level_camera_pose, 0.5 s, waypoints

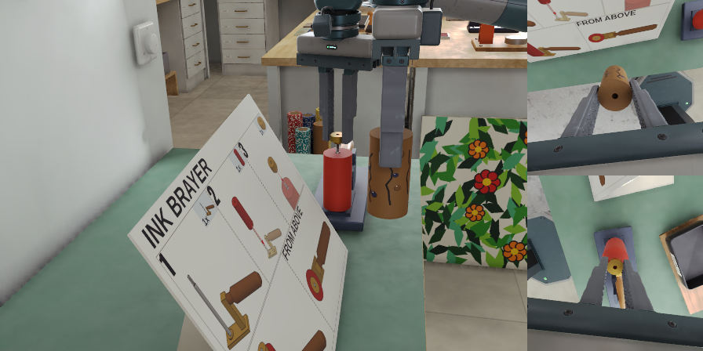R 112 317 884, 0 100 0, -85 0 53, 24. L 142 238 612, 0 100 0, 24 0 97, 49. Base. Camera 481, -2 40 92, 100 4 0
R528579471500600500415500553024 L535560403500600500524500597049 B500500500

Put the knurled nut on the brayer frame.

R528582471500600500417500556000 L535559403500600500524500597039
